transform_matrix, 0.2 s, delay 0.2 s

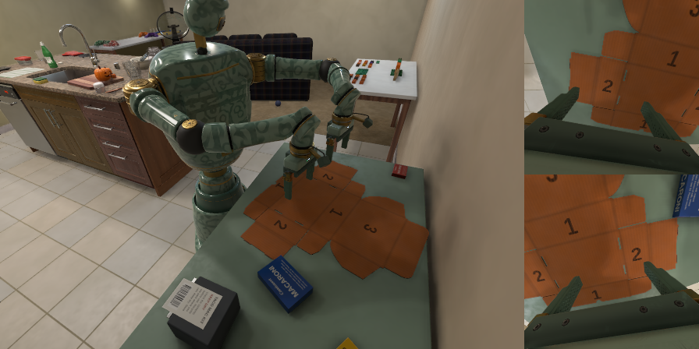R 564 5 136, 0 0 -100, 16 -99 0, 110. L 529 248 138, 0 0 -100, 15 -99 0, 110. Base. Camera 960 -458 638, -62 50 -60, 65 76 -5
right matrix: 0.987 0.161 -0.001 0.564 0.161 -0.987 -0.005 0.005 -0.001 0.005 -1.000 0.136; gripper: 0.110
left matrix: 0.989 0.147 0.000 0.529 0.147 -0.989 0.004 0.248 0.000 -0.004 -1.000 0.138; gripper: 0.110
base: 0.000 0.000 0.000

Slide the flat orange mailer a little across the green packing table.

right matrix: 0.987 0.160 -0.004 0.563 0.160 -0.987 -0.008 0.006 -0.005 0.007 -1.000 0.121; gripper: 0.068
left matrix: 0.989 0.146 -0.002 0.527 0.146 -0.989 -0.008 0.248 -0.003 0.008 -1.000 0.122; gripper: 0.049
